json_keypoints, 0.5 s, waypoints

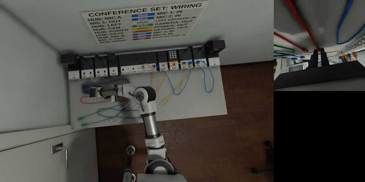R 637 205 25, 8 -75 -65, 100 9 2, 10. Base. Camera 489 109 1319, 13 1 -99, 4 -100 0
{"arm": {"points": [628.0, 295.6, 103.5, 622.3, 204.0, 24.8, 652.6, 206.7, 25.3]}, "base": [0.0, 0.0, 0.000]}

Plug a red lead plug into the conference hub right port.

{"arm": {"points": [631.8, 249.9, 176.8, 648.9, 176.5, 82.9, 668.0, 174.5, 90.1]}, "base": [0.2, -0.1, 0.000]}
